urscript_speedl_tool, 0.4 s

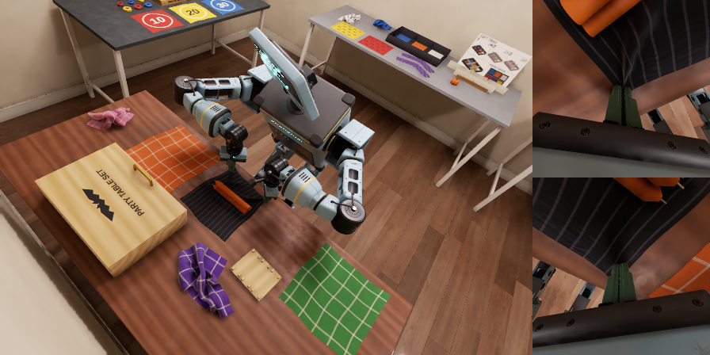R 27 987 840, 0 100 2, -100 0 -9, 0. L 187 991 700, -1 100 0, -9 0 100, 2. Base. Camera 1005, 15 76 63, 98 -19 0

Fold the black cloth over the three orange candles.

speedl(in_tool([0.026, -0.009, -0.007, 0.01, 0.02, 0.01]), a=5) # right
rq_move(152) # right
speedl(in_tool([0.000, 0.000, 0.000, 0.00, 0.00, 0.00]), a=5) # left
rq_move(245) # left
set_base([0.000, 0.000, 0.000])
